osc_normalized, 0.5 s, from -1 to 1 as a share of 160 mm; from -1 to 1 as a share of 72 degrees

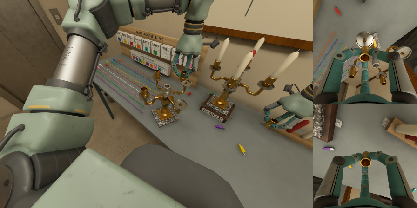R 545 -307 115, 2 4 -100, -36 -93 -4, 20, tips 0 -15 146, 17 9 146, -17 10 146. L 517 105 257, 0 0 -100, -56 -83 0, 21, tips 0 19 146, 16 -9 146, -16 -9 147. Base. Camera 99 34 498, 61 30 -73, 44 -90 0

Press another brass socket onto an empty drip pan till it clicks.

[0.002, -0.003, -0.001, 0.000, 0.000, 0.000, 0.92, 0.000, 0.000, 0.000, 0.000, 0.000, 0.000, 0.000, 0.000, 0.000, 0.026, -0.049, -0.012, 0.010, 0.005, 0.000, 0.91, 0.000, 0.000, 0.000, 0.003, 0.007, 0.000, 0.000, 0.000, 0.000, 0.000, 0.000, 0.000]
